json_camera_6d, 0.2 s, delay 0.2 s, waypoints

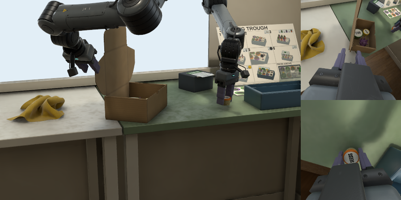R 294 -1 1811, -6 94 34, 68 -21 70, 46. L -203 -109 1558, 27 42 87, 94 7 -33, 34. Base. Camera 521, -2 -96 -27
{"right": {"position": [0.294, -0.001, 1.811], "rotation": [-0.728, -0.277, 0.627, 0.682, -0.209, 0.700], "gripper": 0.046}, "left": {"position": [-0.203, -0.109, 1.558], "rotation": [0.202, -0.903, 0.379, 0.943, 0.074, -0.326], "gripper": 0.034}, "base": [0.000, 0.000, 0.000]}

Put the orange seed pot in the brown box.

{"right": {"position": [0.293, -0.028, 1.804], "rotation": [-0.729, -0.278, 0.625, 0.681, -0.212, 0.701], "gripper": 0.036}, "left": {"position": [-0.203, -0.110, 1.557], "rotation": [0.202, -0.903, 0.379, 0.943, 0.075, -0.326], "gripper": 0.034}, "base": [0.000, 0.000, 0.000]}
